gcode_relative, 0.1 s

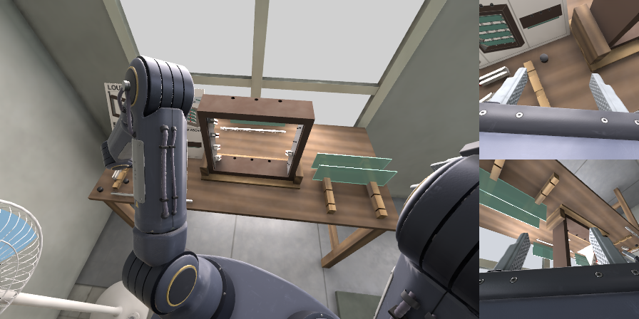R 425 -243 377, 22 38 -90, -87 50 0, 81. L 389 457 137, 62 -10 -78, -18 -98 -2, 85. Base. Camera 42 30 750, 57 24 -78, 39 -92 0

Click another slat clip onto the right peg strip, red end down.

T2 G91 G1 X3.1 Y20.8 Z-6.3 A-0.2 B0.9 C3.7 S85.4
